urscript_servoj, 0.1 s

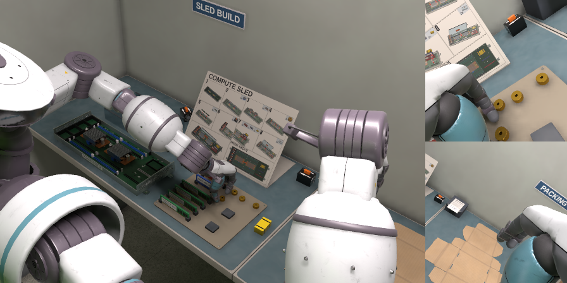R joints 2 81 62 119 90 -103 21, 429 -545 531, 0 0 -100, 100 0 0, 119, tips 21 -14 152, 30 130 154, 6 130 155. L joints 100 26 -111 103 39 -68 96, 696 -29 30, 0 0 -100, -100 -1 0, 19, tips 21 -31 153, 23 -85 154, 8 -54 93. Torso joints 528. Base. Camera -206 -756 1133, 60 52 -60, 67 -75 2
servoj([0.0426, 1.4108, 1.0846, 2.0767, 1.5762, -1.7979, 0.3707]) # right
rq_move(0) # right
set_thumb([0.021, -0.014, 0.152]) # right
set_index([0.030, 0.130, 0.154]) # right
set_middle([0.006, 0.130, 0.155]) # right
servoj([1.7465, 0.4513, -1.9304, 1.8061, 0.6812, -1.1853, 1.6783]) # left
rq_move(215) # left
set_thumb([0.021, -0.031, 0.153]) # left
set_index([0.023, -0.085, 0.154]) # left
set_middle([0.008, -0.054, 0.093]) # left
set_torso([0.528])
set_base([0.000, 0.000, 0.0000])

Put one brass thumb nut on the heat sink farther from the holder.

servoj([0.0438, 1.4114, 1.0859, 2.0775, 1.5775, -1.7988, 0.3721]) # right
servoj([1.7458, 0.4470, -1.9443, 1.8009, 0.6711, -1.1752, 1.6914]) # left
rq_move(213) # left
set_thumb([0.022, -0.031, 0.153]) # left
set_index([0.023, -0.086, 0.155]) # left
set_middle([0.008, -0.054, 0.094]) # left
set_base([0.000, 0.000, -0.0002])
